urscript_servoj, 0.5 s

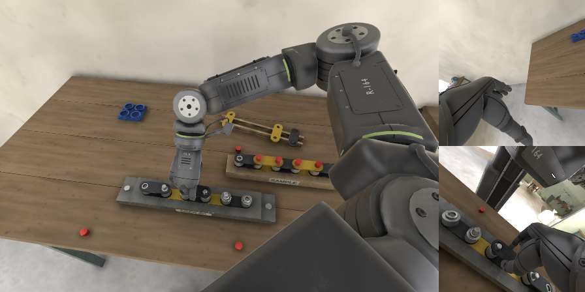R joints 95 49 -111 117 124 -65 -84, 344 -119 64, -1 0 -100, -74 68 1, 14, tips 12 21 104, 13 57 105, 5 38 53, -8 36 47, -18 35 43. L joints 144 81 -119 107 89 -78 26, 476 401 302, 0 0 -100, -100 0 0, 81, tips 13 10 103, 18 -89 104, 3 -90 105, -11 -90 102, -24 -88 86. Torso joints 679. Base. Head -33 51. Camera 117 -40 523, 52 -34 -78, -54 -84 0
servoj([1.6527, 0.8486, -1.9344, 2.0339, 2.1676, -1.1275, -1.4618]) # right
rq_move(211) # right
set_thumb([0.012, 0.021, 0.104]) # right
set_index([0.013, 0.057, 0.105]) # right
set_middle([0.005, 0.038, 0.053]) # right
set_ring([-0.008, 0.036, 0.047]) # right
set_little([-0.018, 0.035, 0.043]) # right
servoj([2.5128, 1.4203, -2.0764, 1.8758, 1.5488, -1.3547, 0.4465]) # left
rq_move(0) # left
set_thumb([0.013, 0.010, 0.103]) # left
set_index([0.018, -0.089, 0.104]) # left
set_middle([0.003, -0.090, 0.105]) # left
set_ring([-0.011, -0.090, 0.102]) # left
set_little([-0.024, -0.088, 0.086]) # left
set_torso([0.679])
set_base([0.000, 0.000, 0.0000])
set_head([-0.5740, 0.8954])

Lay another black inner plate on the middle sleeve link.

servoj([1.6305, 0.8430, -1.9408, 2.0257, 2.1493, -1.1122, -1.4691]) # right
rq_move(255) # right
set_thumb([0.013, 0.029, 0.102]) # right
set_index([0.014, 0.048, 0.103]) # right
set_ring([-0.008, 0.036, 0.046]) # right
